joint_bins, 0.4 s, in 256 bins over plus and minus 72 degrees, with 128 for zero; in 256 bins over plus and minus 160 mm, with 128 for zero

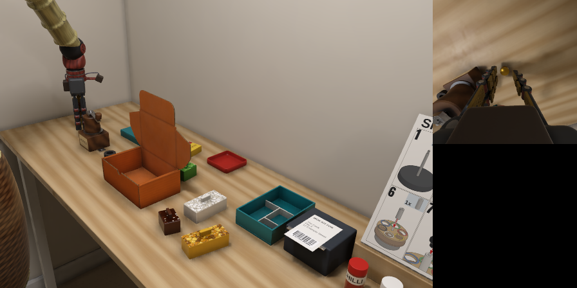R joints -20 49 20 68 1 42 -116, 691 249 55, -1 0 -100, 70 72 0, 38. Torso joints 363. Base. Camera -283 -847 625, 80 43 -43, 48 -88 2

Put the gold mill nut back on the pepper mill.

128 128 128 128 128 127 127 74 128 128 128 128
